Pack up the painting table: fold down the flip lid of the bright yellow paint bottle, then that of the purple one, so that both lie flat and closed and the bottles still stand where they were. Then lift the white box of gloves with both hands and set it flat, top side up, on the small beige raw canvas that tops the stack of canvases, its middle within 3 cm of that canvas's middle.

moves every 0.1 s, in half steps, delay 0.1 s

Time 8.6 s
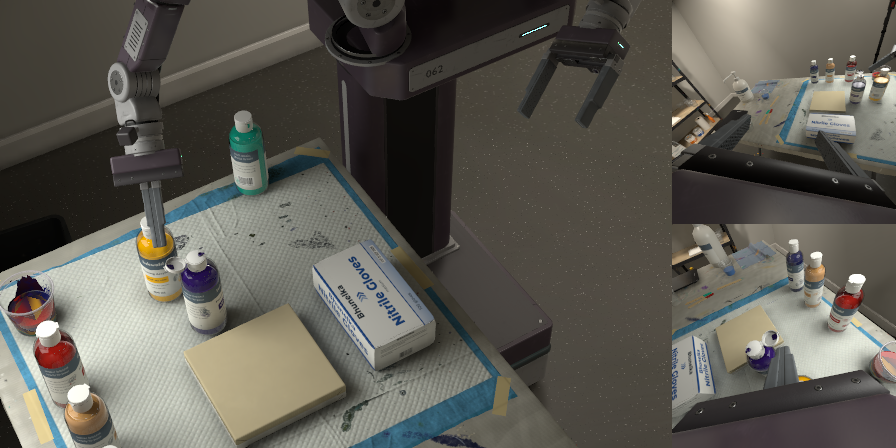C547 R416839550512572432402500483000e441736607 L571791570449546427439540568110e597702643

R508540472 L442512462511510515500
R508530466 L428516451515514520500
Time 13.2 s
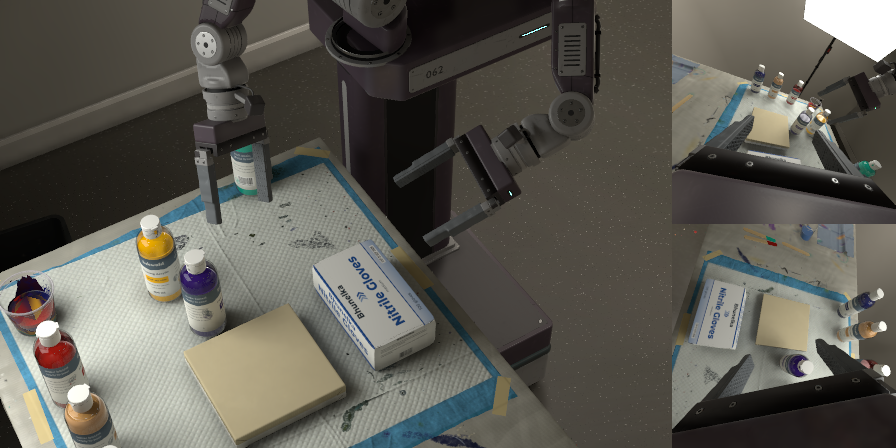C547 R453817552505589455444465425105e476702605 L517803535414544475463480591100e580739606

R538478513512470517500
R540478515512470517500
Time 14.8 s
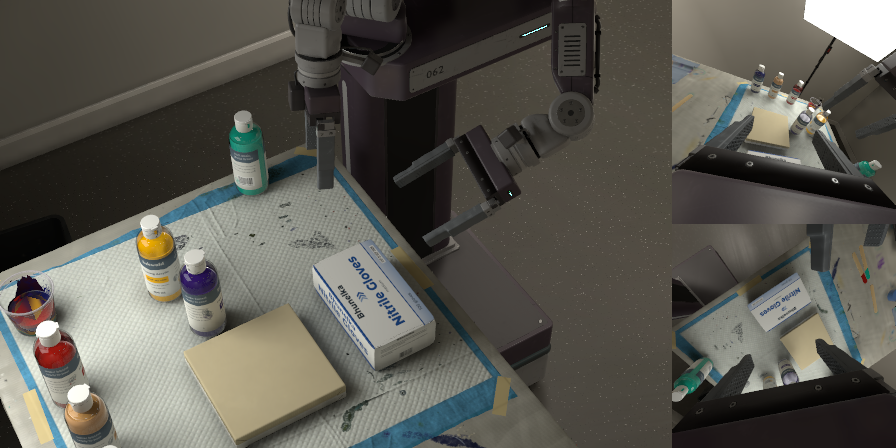C547 R483803560496598479519480404105e501694620 L517803535414544475463480591100e580739606

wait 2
R501498504 L501498504
R502500506 L502496506
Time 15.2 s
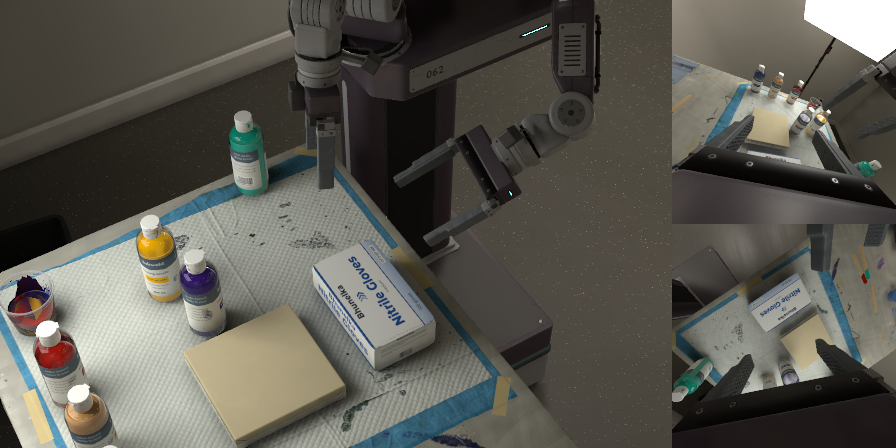C547 R483803560496598479518480404105e501694620 L518803535414544475463480591100e580739606

hold
R501498504
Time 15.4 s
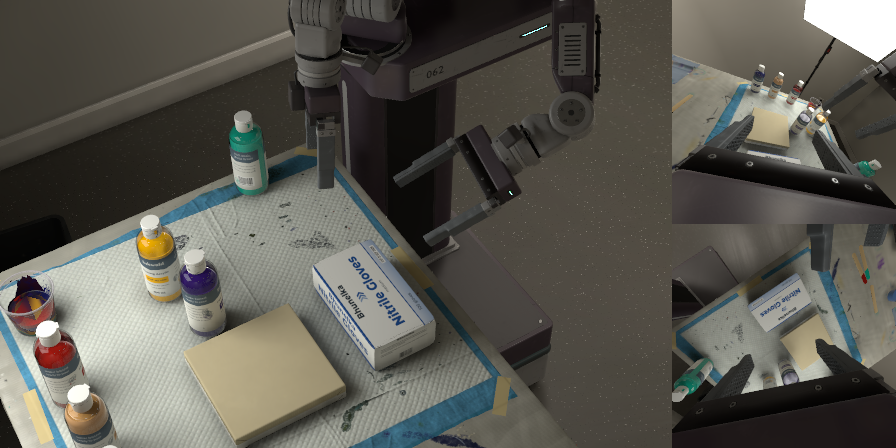C547 R483803560496598479518480404105e501694620 L518803535414544475463480591100e580739606

hold
hold
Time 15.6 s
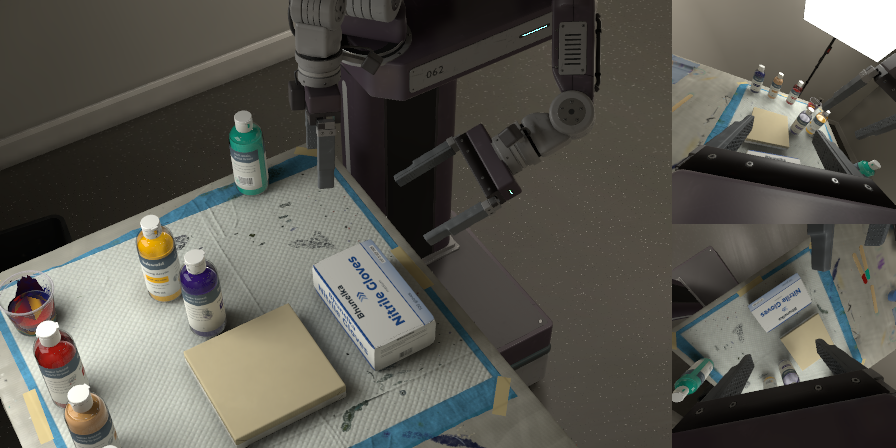C547 R483803560496598479518480404105e501694620 L518802535414544475463480591100e580739607

hold
R501502504 L501502502
R501510504e499510498 L501510502e500512500
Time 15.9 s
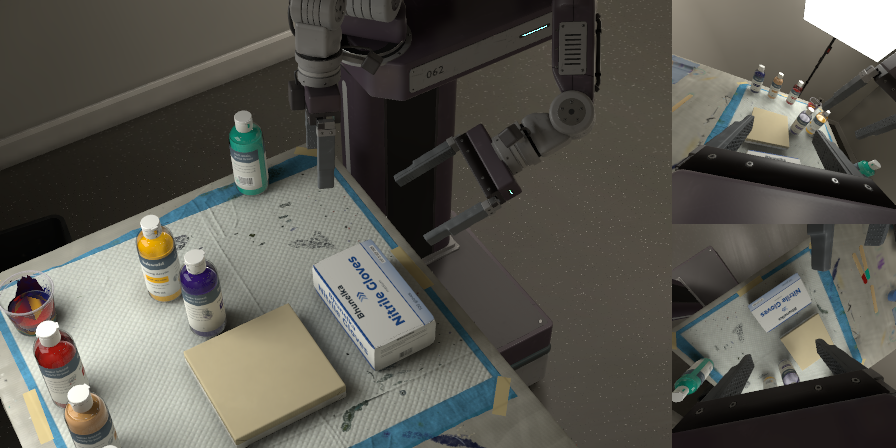C547 R483803560496598479518480404105e501694620 L518803535414544475463480591100e580739607

R501520502e500524500 L501520504e500524500
R501532502e501536502 L501532504e500534500
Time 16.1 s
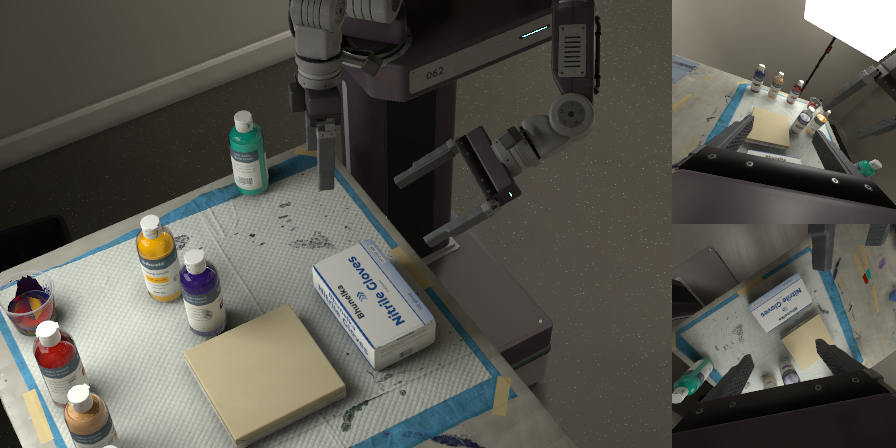C547 R483806561496598479518480404105e501696620 L518805535414544475463480591100e580741606

R501540502e499542498 L501540502e500542500
R501548504e498544492 L501548502e499548498
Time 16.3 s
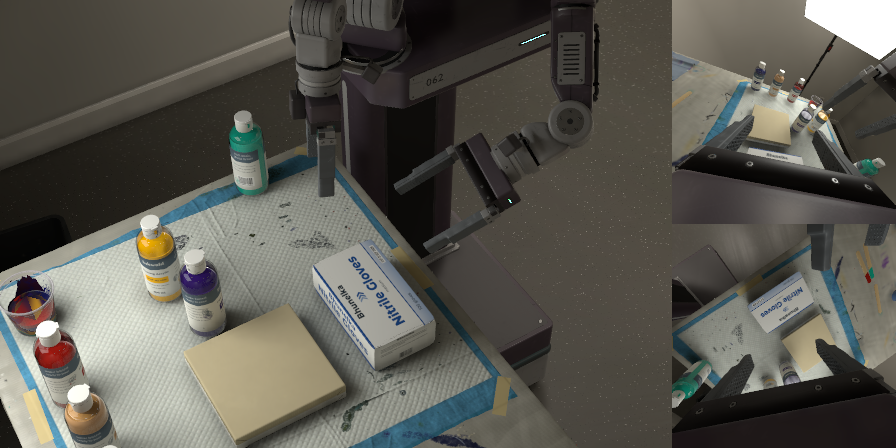C547 R483810561496598479518480404105e501701619 L518810535414544475463480591100e580746606

R501550502e497542490 L501550502e499550498
R501546502e498542494 L501546502e499546498
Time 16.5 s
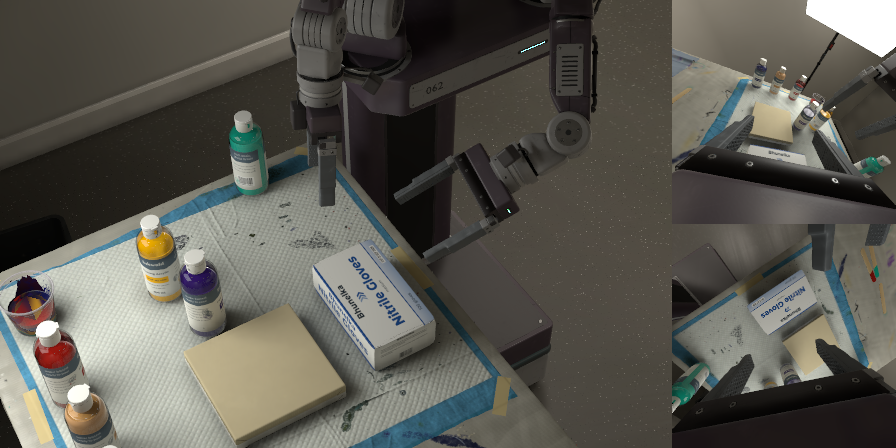C547 R483815561496598479518481404105e500703619 L518814535414544475463480591100e580748606

R503540501e500542500 L501540504e500542500
R503538503e501542502 L501540504e500542500
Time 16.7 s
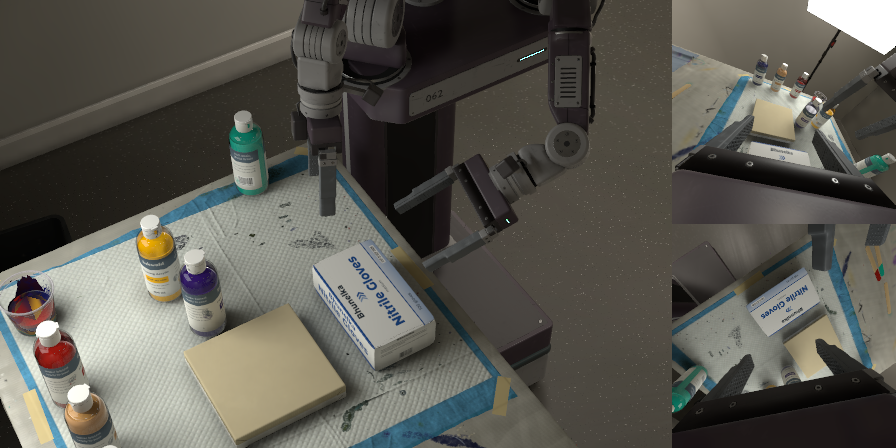C547 R483820561496598479518481404105e500707618 L518819535414544475463480591100e580754606

R501536504e501542502 L503538503e500542500
R501540502e500542500 L501538502e500542500
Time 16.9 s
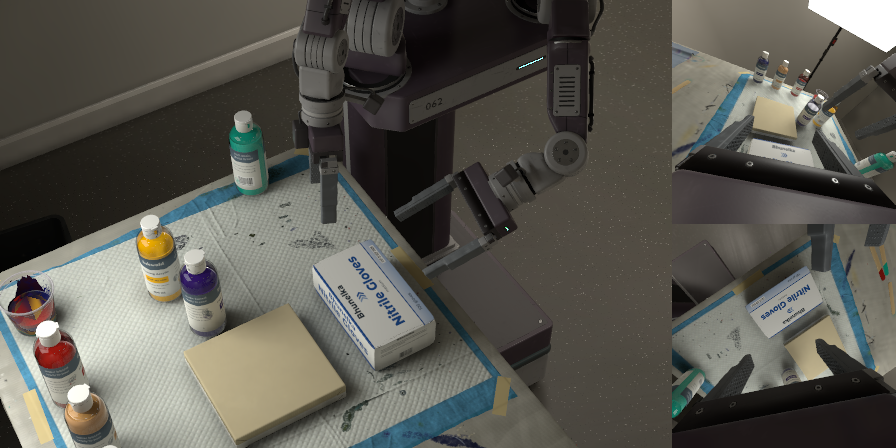C547 R483824561496598479518480404105e500712618 L518823535414544475463480591100e580758606

R501542502e499544498 L501540502e500544500
R501542502e499544498 L501544502e500546500
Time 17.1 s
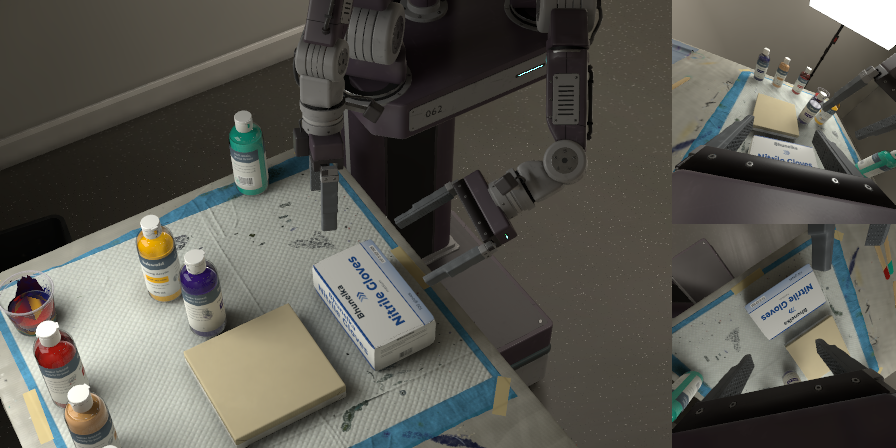C547 R483828561496598479518480404105e500716618 L518828535414544475463480591100e580762606

R501538502e500542500 L501540502e500542500
R501538502e500542500 L501538504e500542500
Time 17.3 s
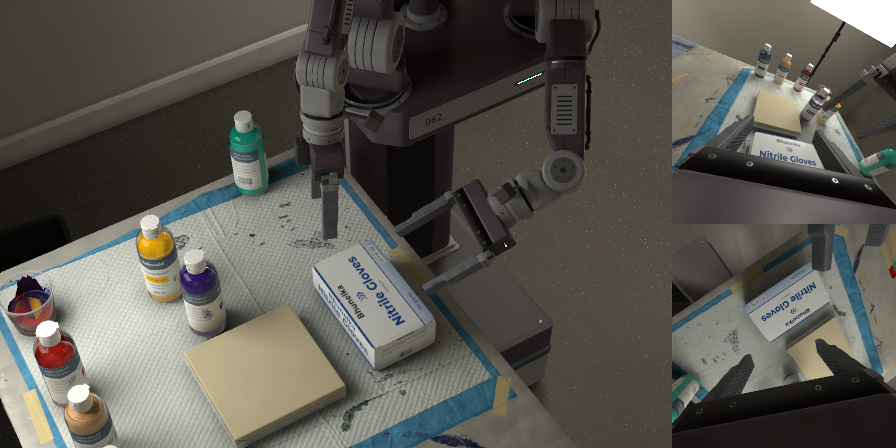C547 R483834561496598479518480404105e500723618 L518834535414544475463480591100e580769606

R501540502e500542500 L501538504e500542500
R501540502e500544500 L501540502e500544500
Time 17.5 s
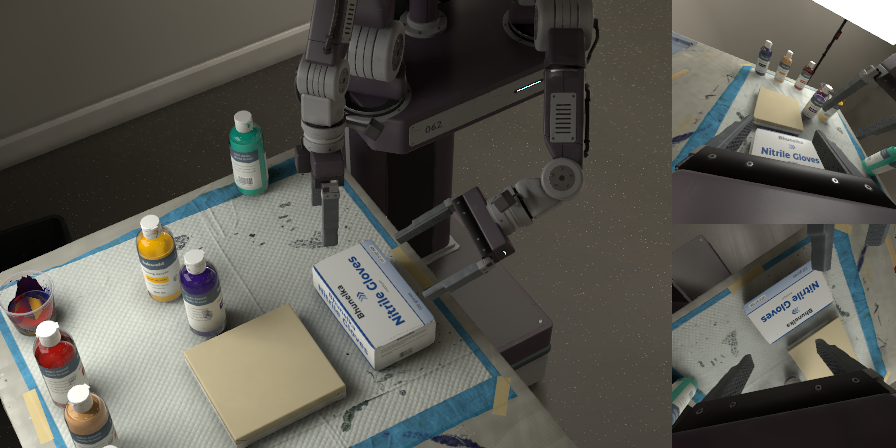C547 R483839561496598479518480404105e500728618 L518838535414544475463480591100e580774606

R501542502e500544500 L501542502e500544500
R501542504e500544500 L501542502e500544500
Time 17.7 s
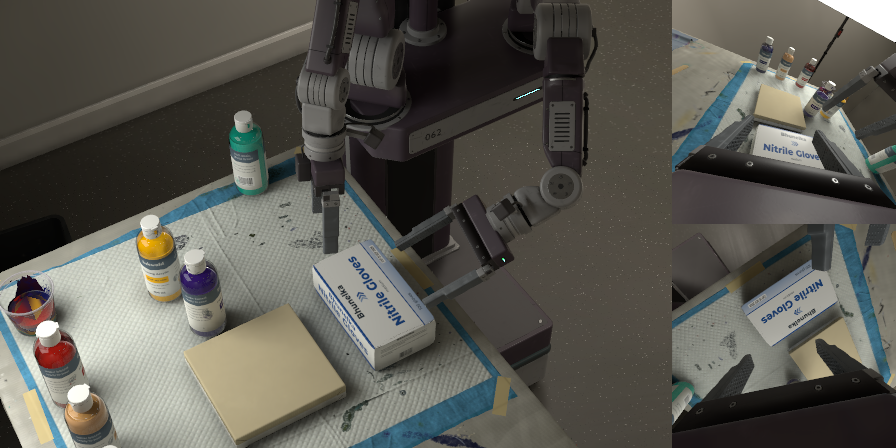C547 R483843560496598479518480404105e500732618 L518843535414544475463480591100e580778606

R501542504e499542498 L501542502e500544500
R501538502e500542500 L501540502e500542500
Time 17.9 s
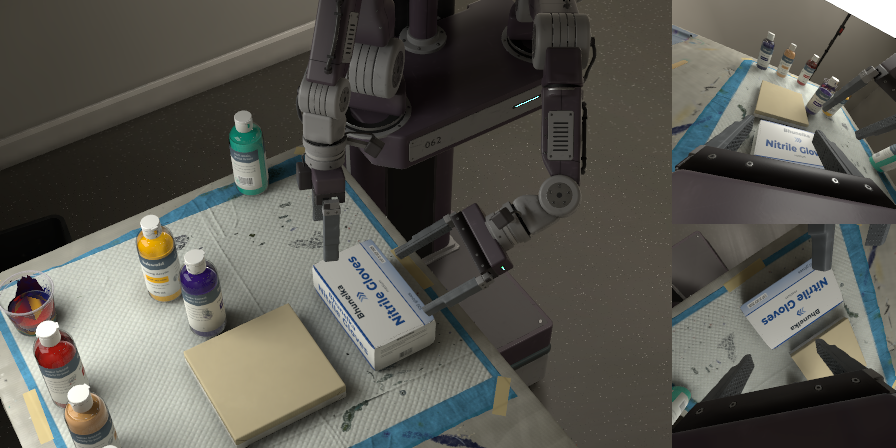C547 R483847561496598479518480404105e500735618 L518846535414544475463480591100e580781606

R501538502e500542500 L501538504e500542500
R501534502e501542504 L501532504e501538502
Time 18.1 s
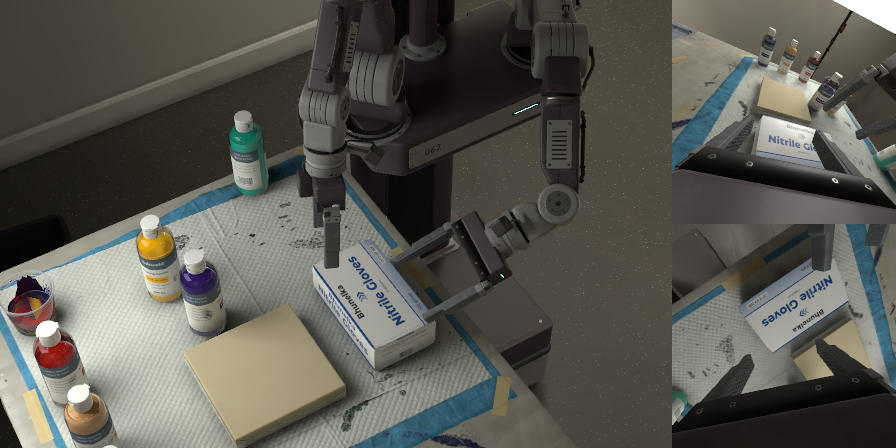C547 R483852561496598479518480404105e500741619 L518852535414544475463480591100e580787606

R501526502e503538510 L501524502e501532502
R501514502e502524508 L501514502e501520502
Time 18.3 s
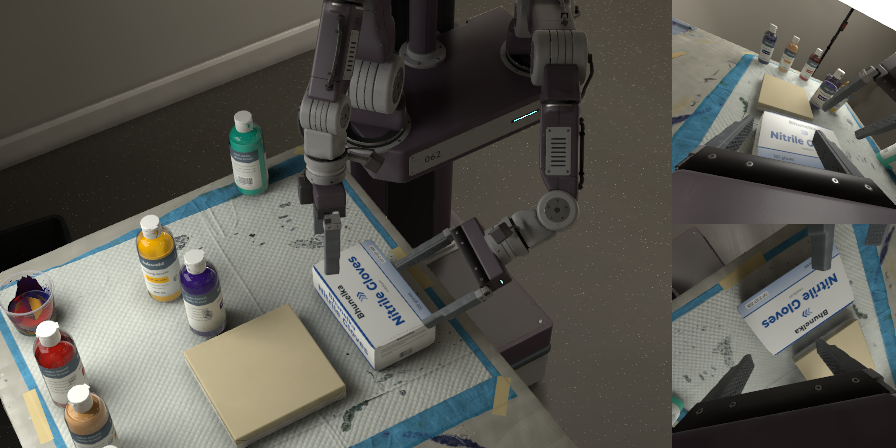C547 R483855561496598479518480404105e501746620 L518855535414544475463480591100e580791606

hold
hold
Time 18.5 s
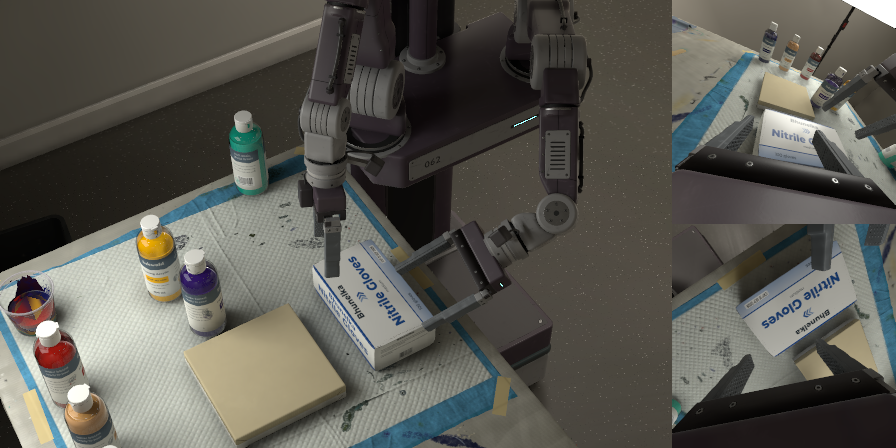C547 R483856560496598479518480404105e501747620 L518855535414544475463480591100e580792607

R503508501 L499506503
R504518501 L496516501
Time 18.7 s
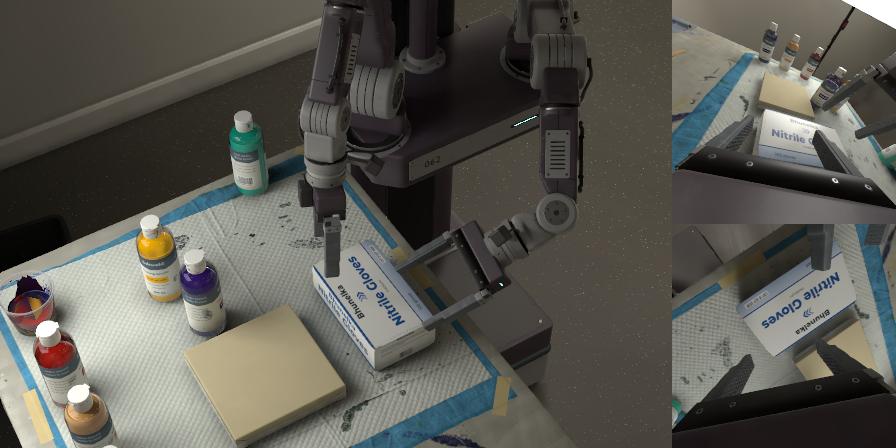C547 R483856560496598479518480404105e501747620 L518855535414544475463480591100e580792607

R504530501503500501500 L490528501502502499500
R506540498 L486538502
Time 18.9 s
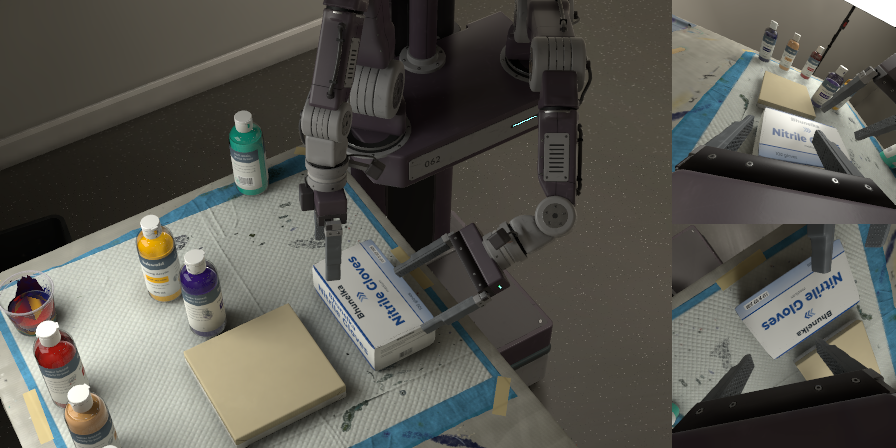C547 R483859560496598480518481404105e500747618 L517857535414544475463479591100e580793606

R506542494501502502500 L484538503
R508536491 L485532505
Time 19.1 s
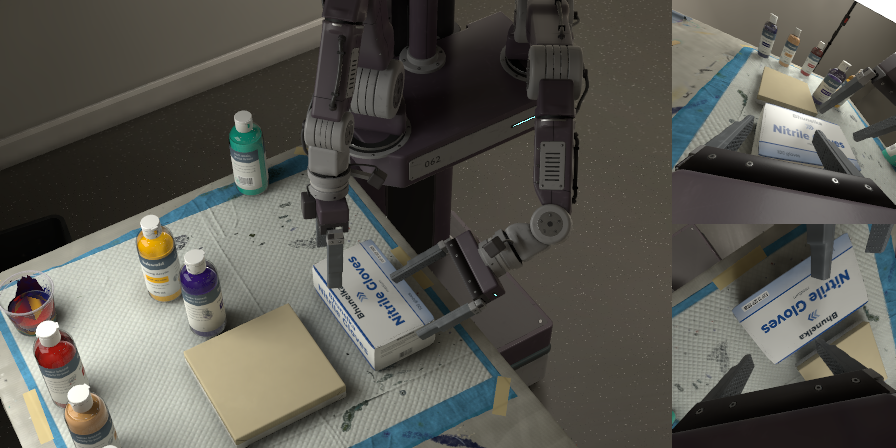C547 R484863560495598481518482403105e499748614 L515862535414545476464479591100e579796605

R508526493500500500500 L488522508
R506516494 L488512510
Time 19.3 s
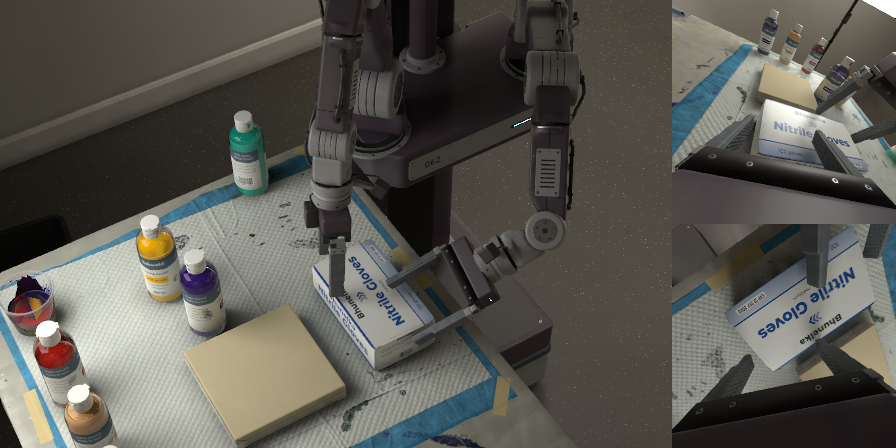C547 R484867559494598481518482403105e498749609 L513865535414545476464479591100e578798604

R506506492 L491504511
R506502492 L495500512
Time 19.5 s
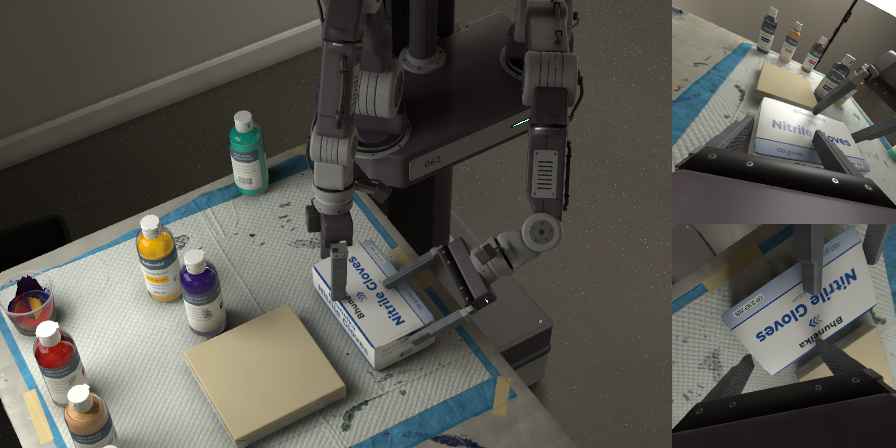C547 R485868558495598481518482403105e498749606 L512866537414545476464479591100e577799604

R505502490 L495500510
R506500492 L495498512
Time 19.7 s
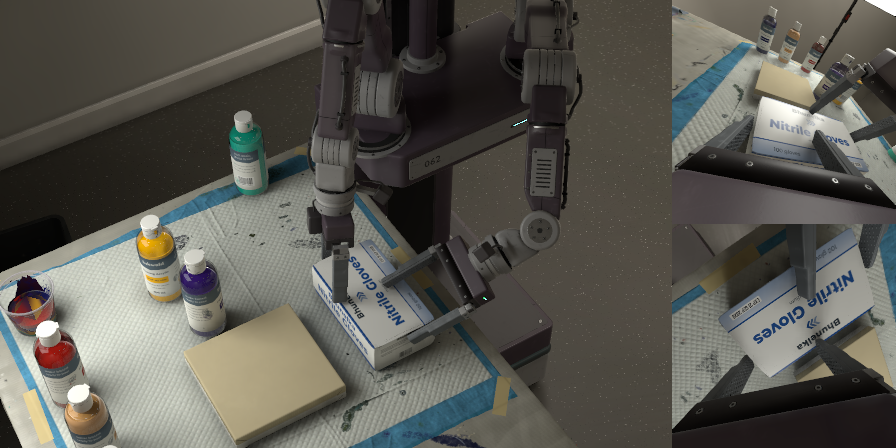C547 R485868557495598481518482403106e498749606 L512866537414545475463479591101e577798605

R506494492 L495494512
R504486492 L495484510
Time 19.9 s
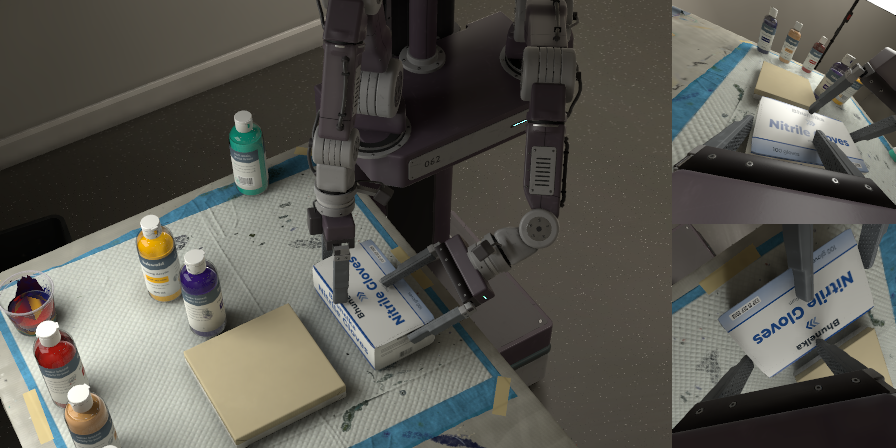C547 R486868557495598481519482403107e498750606 L512866537414545475462479590102e576796605

R504468492 L495468510
R503452497 L493452511
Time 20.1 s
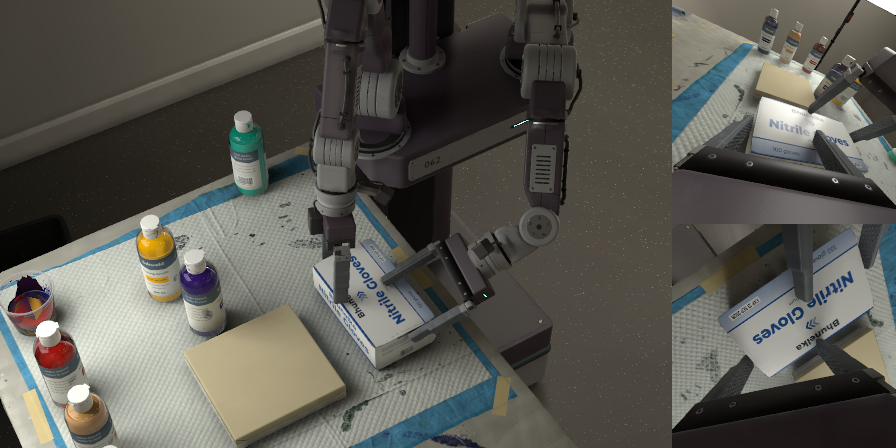C547 R486867556495598482519483403107e498749607 L512865537415545474462479590102e576796605

R503446497 L493446513
R503448497 L493448511
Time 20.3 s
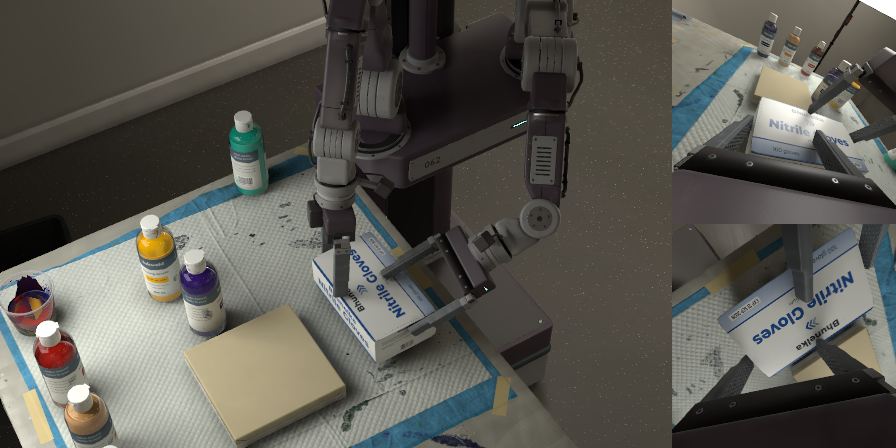C547 R486862556494598482519483403107e499748610 L512859537415545474462479590102e576793607

R505460494 L494460508
R505472494 L494474508
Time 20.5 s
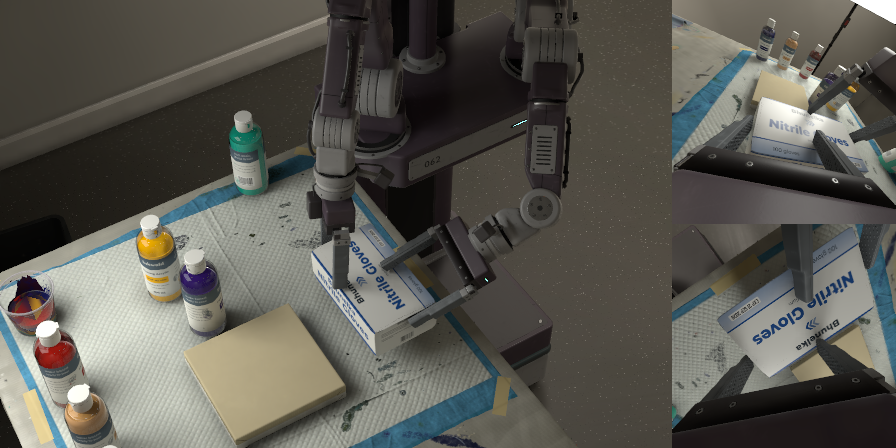C547 R486857557494598482519483403107e500747614 L512855538415545474462479590102e577789608

L495486510
R503492495
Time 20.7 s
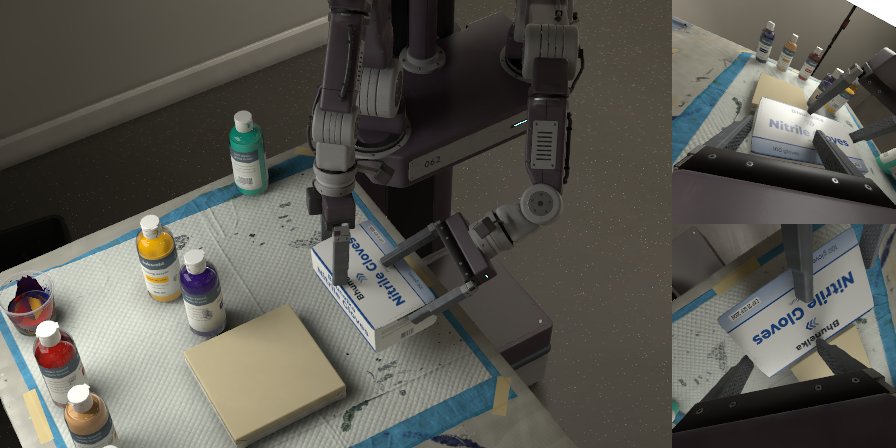C547 R486855556494598482519483403107e501747616 L512853537415545474462479590102e577788608

hold
hold
hold
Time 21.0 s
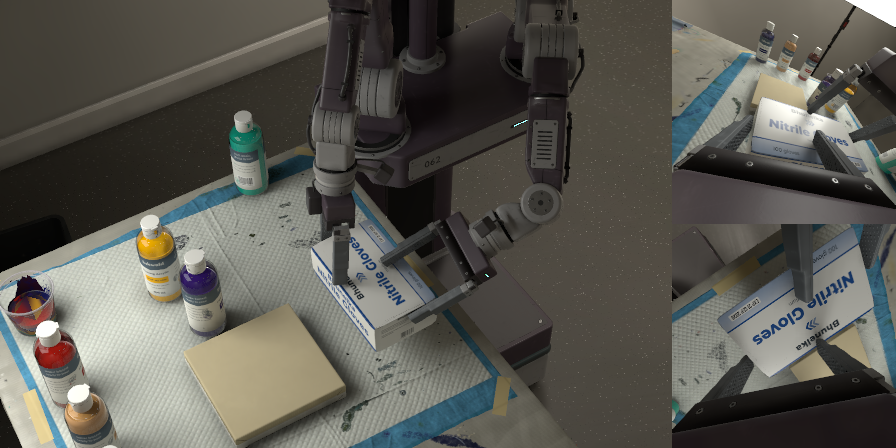C547 R486855556494598482519483403107e501747617 L512853537415545474462479590102e577788609

R497492490497502499500 L489494506
R488490483497500499500 L481492500499502504500
R476486470497496499500 L470488491499496504500
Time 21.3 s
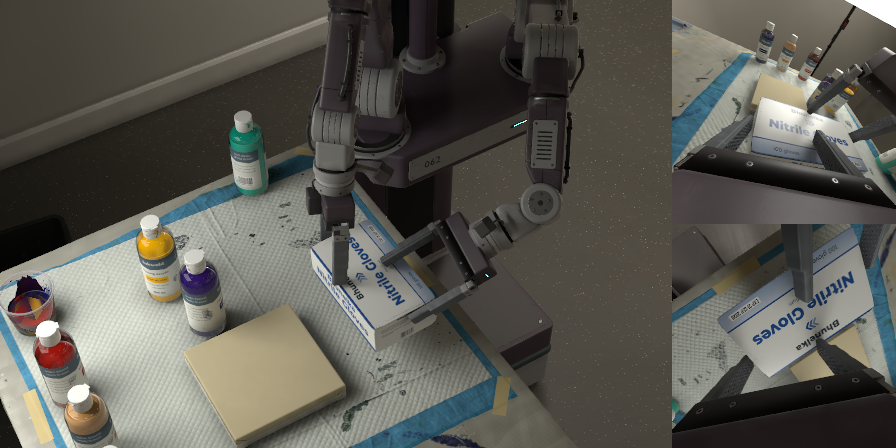C547 R485855556494598482519483403107e501747616 L512853537415545474462479590102e576788608

R462484460498490501500 L459486484499492504500
R447482445496486501500 L446482475497490505500
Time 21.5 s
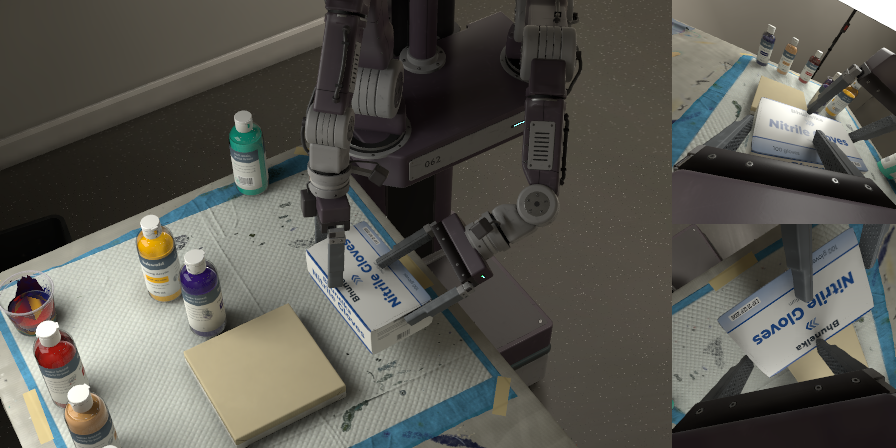C547 R483854554495598482521483404107e500747614 L510852535415544472460479589102e575789608

R435482434496484499500 L437482467496486508500
R429482428496480499500 L432482465496482508500
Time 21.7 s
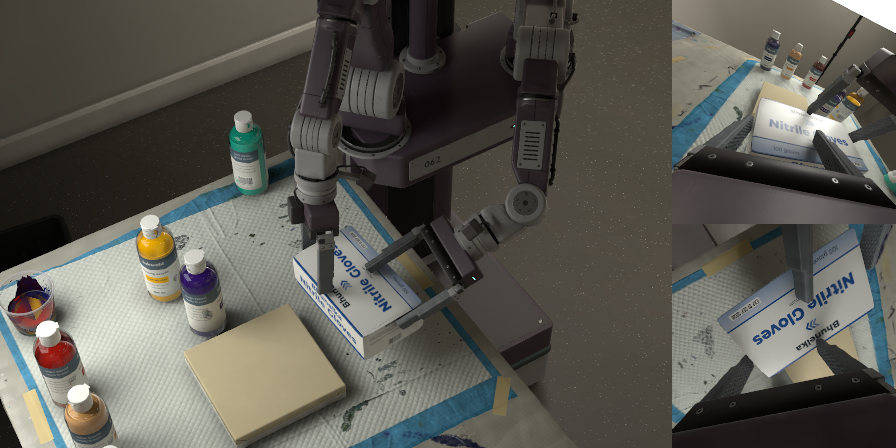C547 R477853549495598482527484405107e497748610 L505851532416543468456479587102e572789608

R428484426496478501500 L428486466498480507500
R429488428496478501500 L428490466497480505500
